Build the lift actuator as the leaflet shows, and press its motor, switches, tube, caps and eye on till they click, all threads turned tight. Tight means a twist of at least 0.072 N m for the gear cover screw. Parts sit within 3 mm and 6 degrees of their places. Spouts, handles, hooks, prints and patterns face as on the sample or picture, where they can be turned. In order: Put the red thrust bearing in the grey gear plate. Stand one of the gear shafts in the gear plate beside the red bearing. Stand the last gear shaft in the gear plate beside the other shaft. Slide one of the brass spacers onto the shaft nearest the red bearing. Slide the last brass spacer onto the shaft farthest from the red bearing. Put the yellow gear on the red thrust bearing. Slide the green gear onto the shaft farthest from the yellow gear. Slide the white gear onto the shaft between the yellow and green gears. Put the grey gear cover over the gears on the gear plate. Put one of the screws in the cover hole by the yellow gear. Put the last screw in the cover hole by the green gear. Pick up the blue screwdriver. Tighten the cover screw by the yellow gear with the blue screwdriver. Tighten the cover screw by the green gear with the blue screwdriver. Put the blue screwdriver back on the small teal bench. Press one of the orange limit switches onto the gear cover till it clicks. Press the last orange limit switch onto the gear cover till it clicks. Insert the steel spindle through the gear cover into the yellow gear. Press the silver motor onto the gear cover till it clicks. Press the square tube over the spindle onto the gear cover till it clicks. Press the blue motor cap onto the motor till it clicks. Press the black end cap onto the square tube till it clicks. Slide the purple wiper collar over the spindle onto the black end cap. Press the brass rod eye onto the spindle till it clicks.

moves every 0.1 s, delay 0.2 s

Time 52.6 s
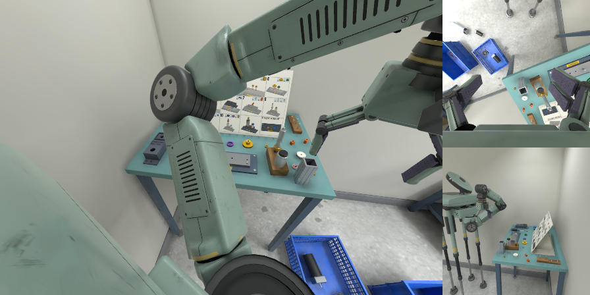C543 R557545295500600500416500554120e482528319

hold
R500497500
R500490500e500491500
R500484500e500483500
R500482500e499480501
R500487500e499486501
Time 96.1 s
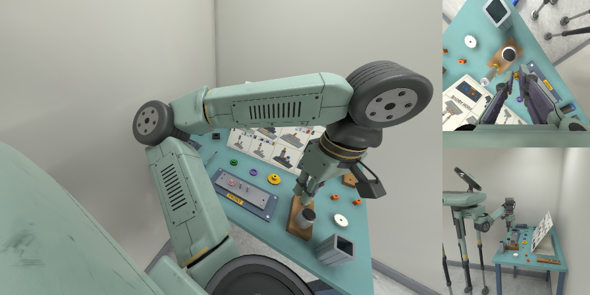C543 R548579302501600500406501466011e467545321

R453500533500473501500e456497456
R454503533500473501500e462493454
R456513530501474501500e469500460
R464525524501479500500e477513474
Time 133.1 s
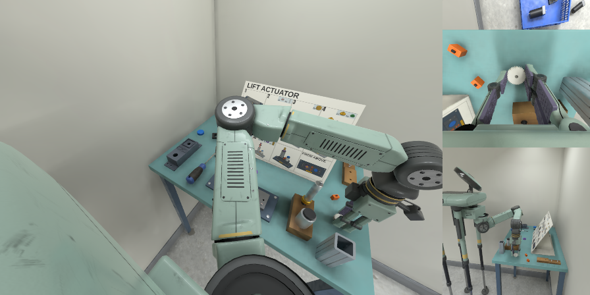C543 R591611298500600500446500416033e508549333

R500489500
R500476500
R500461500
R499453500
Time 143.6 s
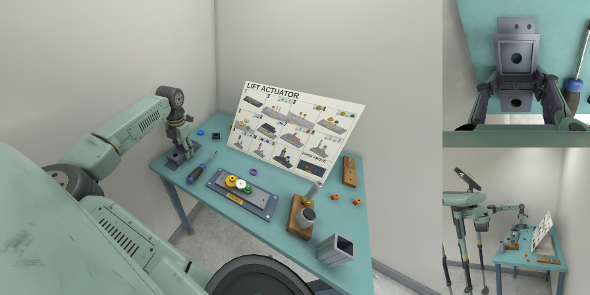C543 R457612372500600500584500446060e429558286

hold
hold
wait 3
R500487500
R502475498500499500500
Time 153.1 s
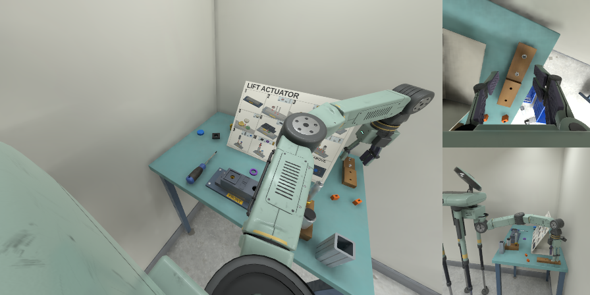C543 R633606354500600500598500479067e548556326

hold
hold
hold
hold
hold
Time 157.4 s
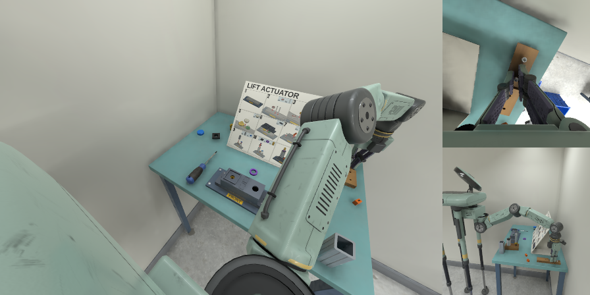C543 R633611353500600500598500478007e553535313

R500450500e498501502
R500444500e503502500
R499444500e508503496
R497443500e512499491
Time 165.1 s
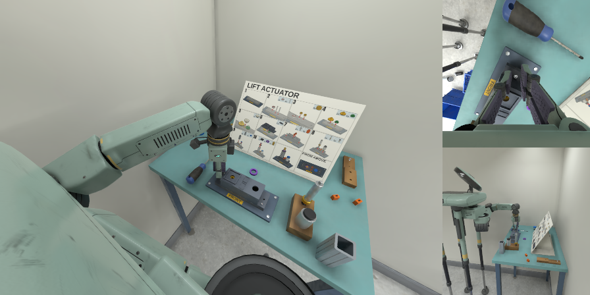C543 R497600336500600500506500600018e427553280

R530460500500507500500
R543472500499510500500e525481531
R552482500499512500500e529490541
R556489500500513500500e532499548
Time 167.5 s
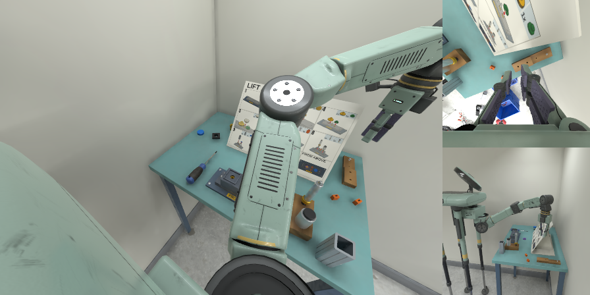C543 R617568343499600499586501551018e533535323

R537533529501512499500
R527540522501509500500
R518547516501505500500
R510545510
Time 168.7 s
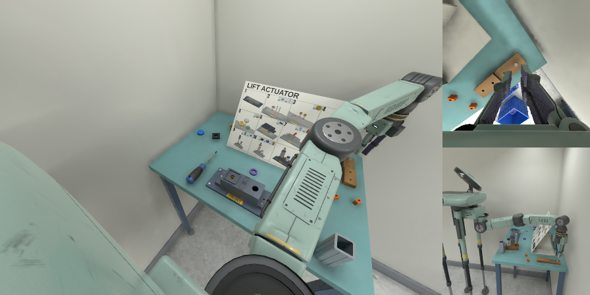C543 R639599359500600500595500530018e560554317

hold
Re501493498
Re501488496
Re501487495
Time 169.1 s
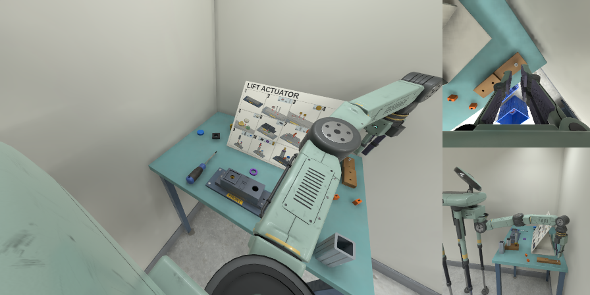C543 R639599359500600500595500530018e560554317

Re501488495
Re502488495
Re502488494
Re503489493
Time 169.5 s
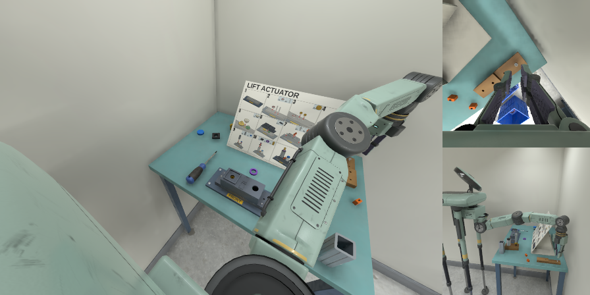C543 R639598359500600500595500530018e560549315

Re504489492
Re504490492
Re505491492
hold
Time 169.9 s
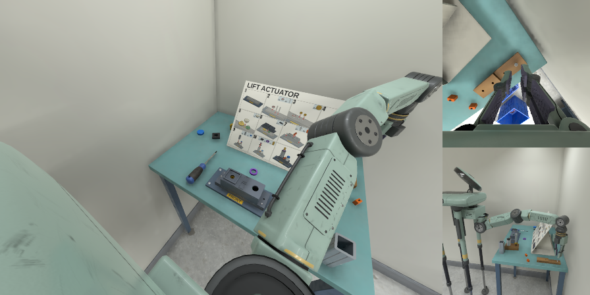C543 R639598359500600500595500530018e561544312

hold
hold
R499502500
R500510499
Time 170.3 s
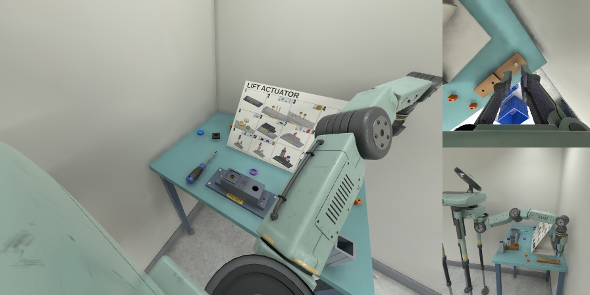C543 R639598359500600500595500530018e563542310

R500518499500501500500
R500521499
R500518500
R500511500
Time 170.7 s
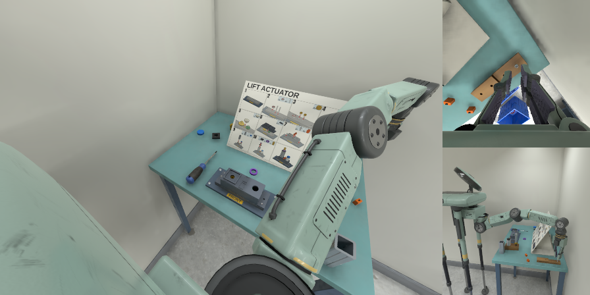C543 R639603358500600500596500529018e562542311

hold
hold
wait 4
R500507500500500501505
R499514501e498508505
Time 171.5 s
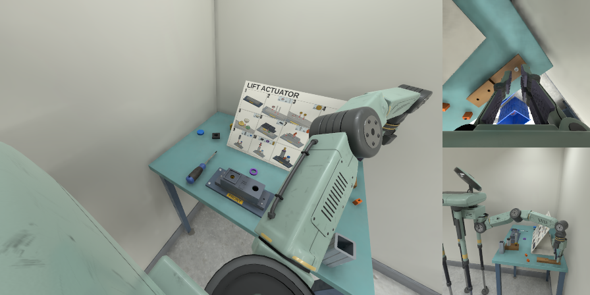C543 R639607358500600500596500529018e561543312

R500512501
hold
hold
hold
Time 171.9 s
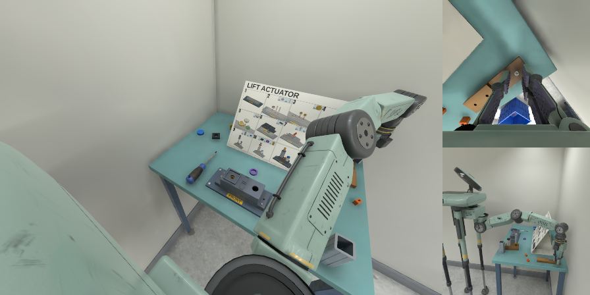C543 R639611359499600500596501529023e561546313

hold
hold
R500500500500500500477
hold
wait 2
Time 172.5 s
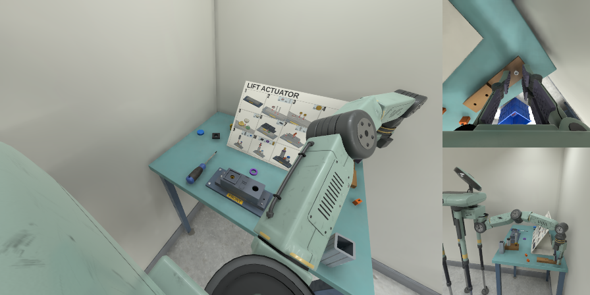C543 R639611359499600500596501529023e561546314

hold
hold
hold
hold
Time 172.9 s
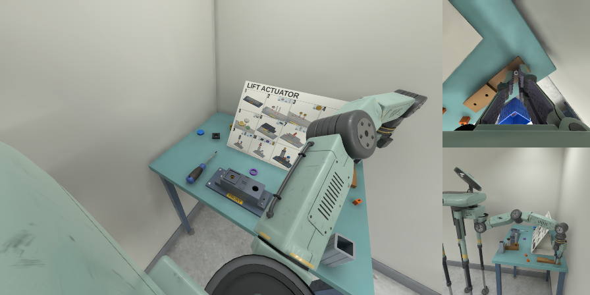C543 R639611359499600500596501529008e561546313

hold
hold
R499488500e497500502
R500475499e497500501
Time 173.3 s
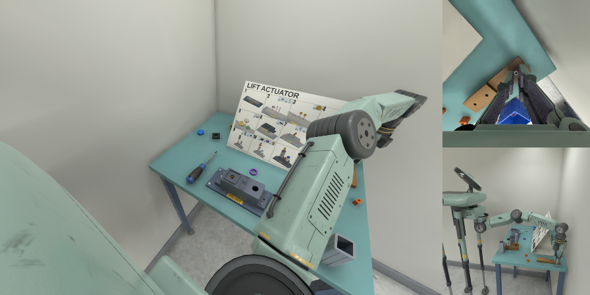C543 R639611359499600500596501529008e561546313

R501462495500499499500e498495500
R501458488e496490498
R494469474500498500500e481481506
R487485461500497501500e466480513
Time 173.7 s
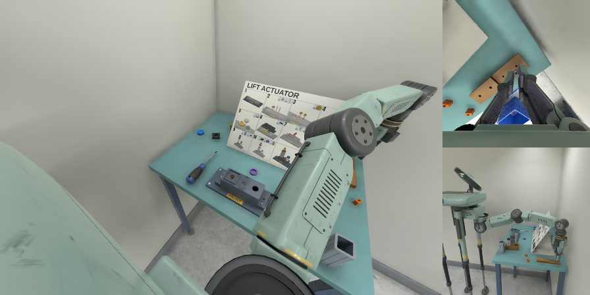C543 R639602358500600500595500530008e560545314

R479496455500497501500e457484518
R473499452499497500500e455493521
R467500453498497500500e455501521
R464499456498497501500e458509520
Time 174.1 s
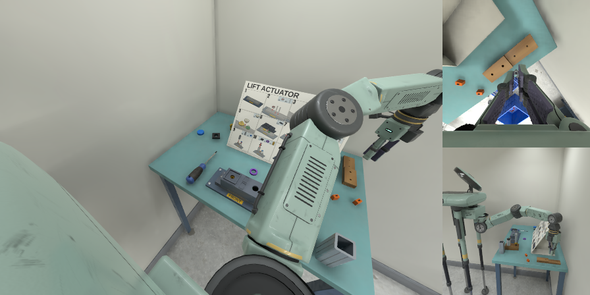C543 R634593344500600501594500533008e548538318

R458499463499496501500e459517521
R453497470499496501500e456518519
R448495481499496500500e453510513
R445493489498496501500
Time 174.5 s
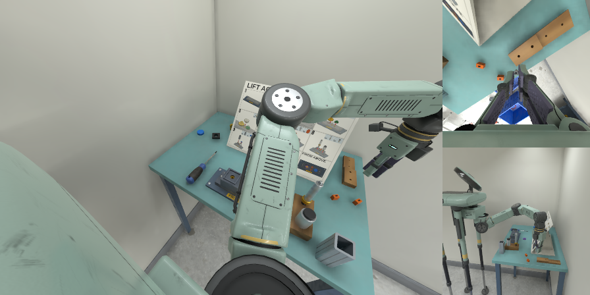C543 R619593326500600501593500537008e529540327

R443493496498496501500
R443494499499497501500
R445494501499497501500
R444493501499497502500
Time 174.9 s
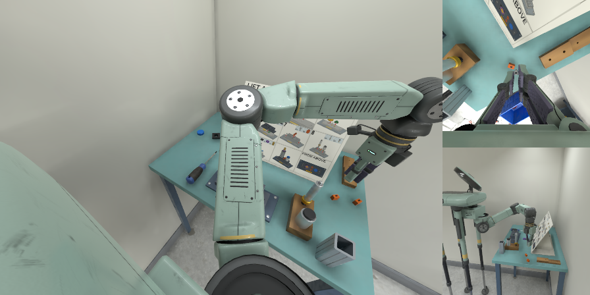C543 R597590321501600501590499543008e508541330

R450495501499497501500
R456498501499498501500
R472506501e475508495
R487514500499499501500e488510500
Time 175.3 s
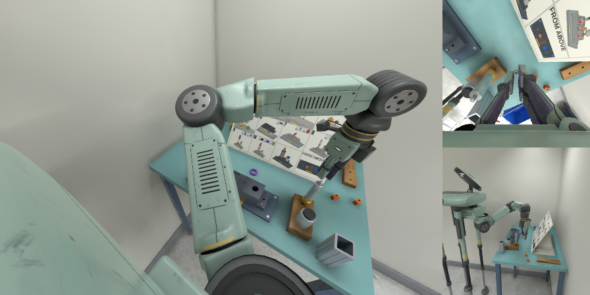C543 R575587322501600501588499547008e486540327

R496514499
R499506500
hold
hold
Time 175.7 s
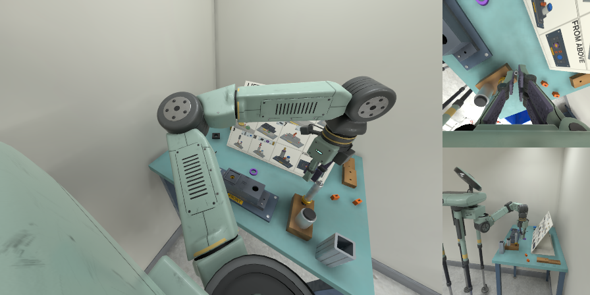C543 R567591322500600500588500548008e478543326

hold
B495504500
B485512500
B472522499
B463530499
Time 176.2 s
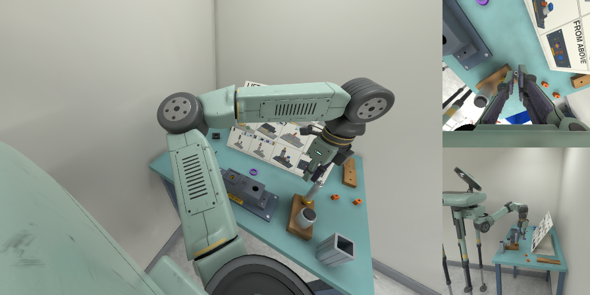C543 R567591322499600500588500548008e478543326

B458534499
B458534499
B462531499
B471524499
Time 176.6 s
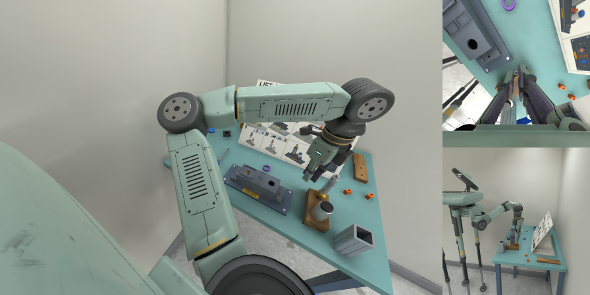C543 R567591322500600500588500548008e478543326

B483514499
hold
hold
hold
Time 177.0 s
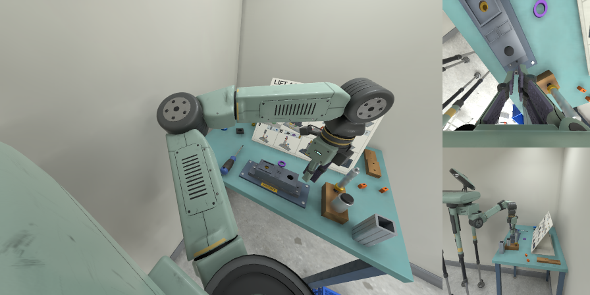C543 R568591322500600500588500548008e479544326

hold
hold
hold
R500508500
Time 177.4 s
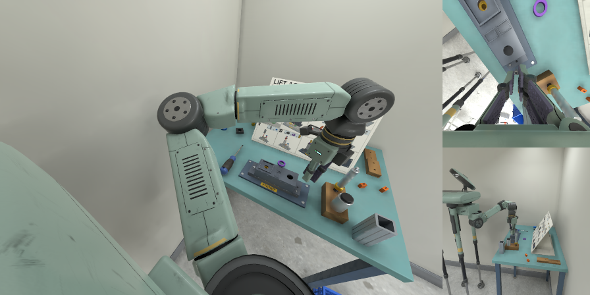C543 R567591322500600500588500548008e478543326

R500516501
R500523501
R500523501
R499521501
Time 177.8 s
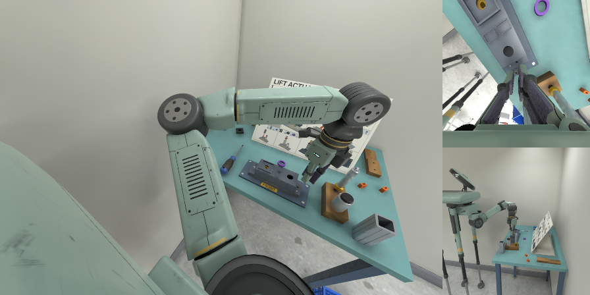C543 R567594322500600500588500548008e478545326

R500516501
R500508500
R500503500
hold
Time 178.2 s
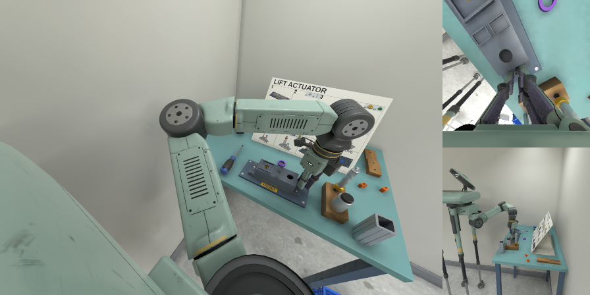C543 R567603322500600500588500548008e477548327

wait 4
R501500500
hold
hold
hold
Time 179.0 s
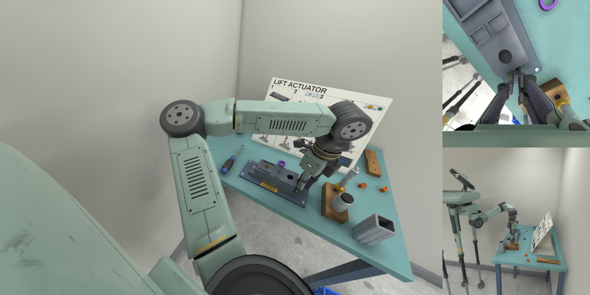C543 R567603322500600500588500548008e477548327

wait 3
R500500501
R499502502499500501500
R499504502
R499504501
R500504500
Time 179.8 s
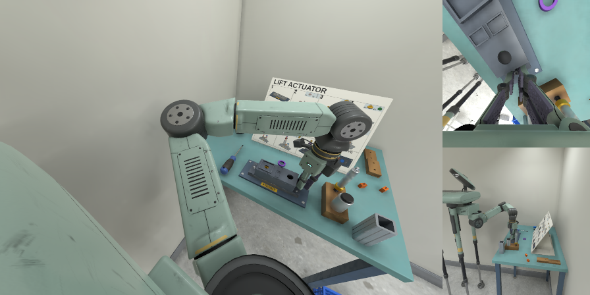C543 R567604323499600499588501548008e478549327

R500505500
R500505500
R500505500
R500504499
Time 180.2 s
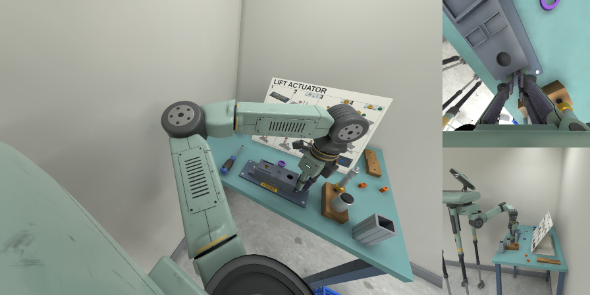C543 R567606323499600499588501548008e478549328

R500502500
hold
hold
R500500500500500500510
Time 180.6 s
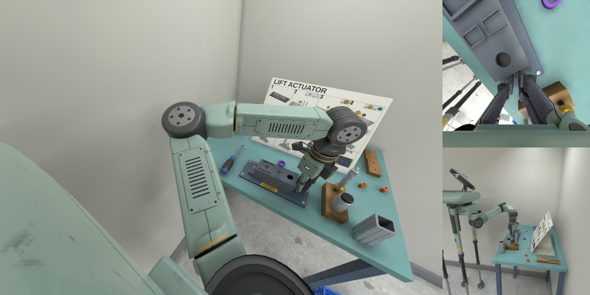C543 R567607323499600499588502548008e478550328

R500500500500500500509
hold
hold
hold
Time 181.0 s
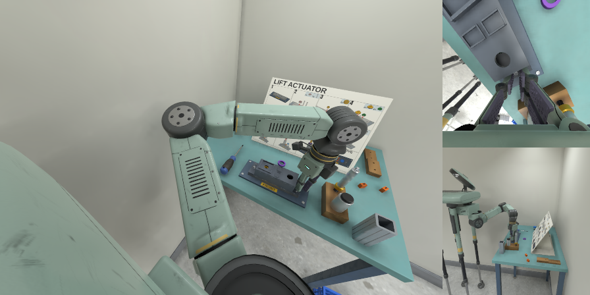C543 R567607323499600499588501548015e478550328

hold
R500501499
R500501498
hold
hold
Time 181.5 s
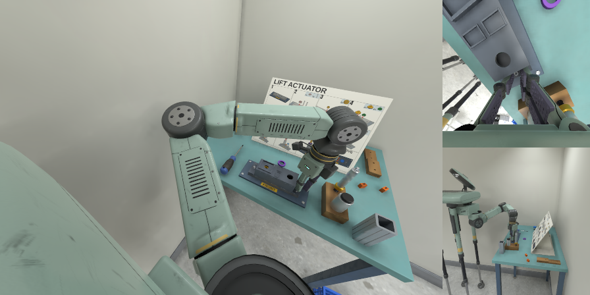C543 R567607323499600499588501548015e478550328

hold
hold
R501489499
R501476499
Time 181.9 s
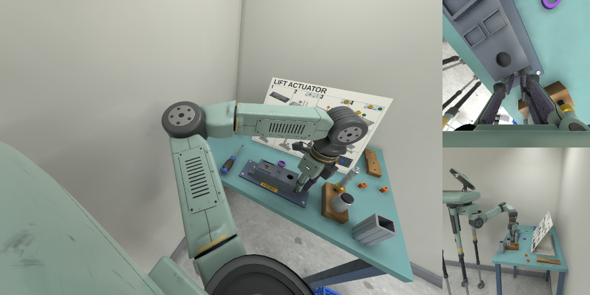C543 R567607323499600499588501548015e478550328

R500462500e502487496
R498453501
R493450504
R484453508500502500500
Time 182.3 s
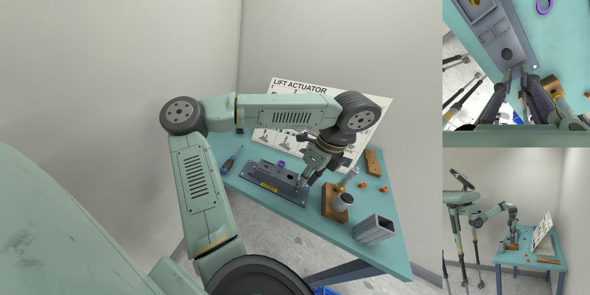C543 R567595323499600499588501548017e478546327

R470469515500512500500
R459490520500523500500
R454508524500527500500e459519487
R455518523500524500500e459511480
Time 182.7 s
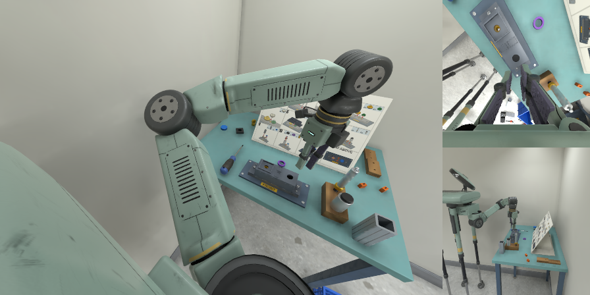C543 R558579327499600500593501538017e474541323

R455523522500522500500e460510477
R455524522500522500500e463510476
R455524522500521500500e467511476
R455524522500521500500e470509475
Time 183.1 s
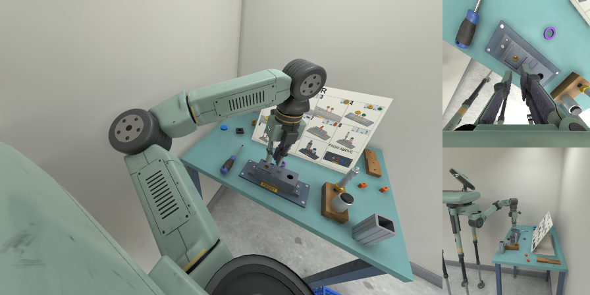C543 R540587337500600500600500504017e457548316

R457523522500521500500e473508476
R457522521501521500500e477512479
R462520519501519500500e481506480
R467517516500516500500e486502483
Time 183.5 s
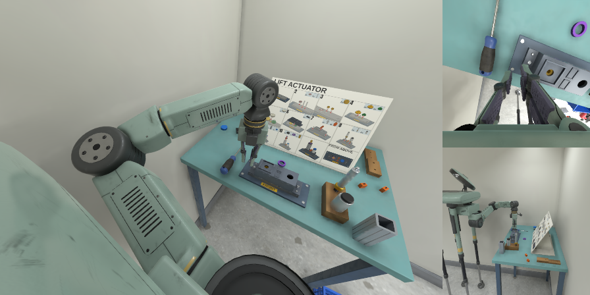C543 R521597346500600499597500474017e444552306

R474513513500512501500
R482509509501509501500
R490506505
R497502501500502500500
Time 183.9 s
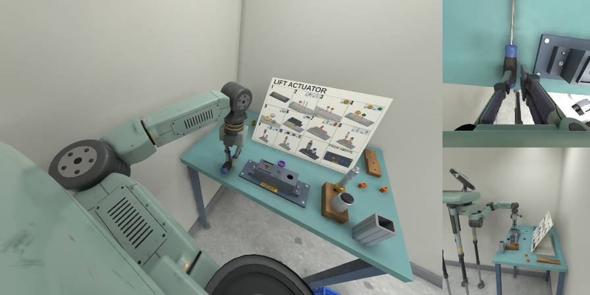C543 R508603352500600499589500454017e437554299

hold
hold
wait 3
R500500500500500500530
hold
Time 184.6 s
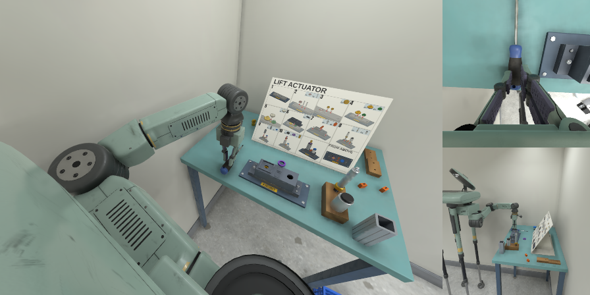C543 R507604353500600500587500451017e436556298

hold
hold
hold
hold
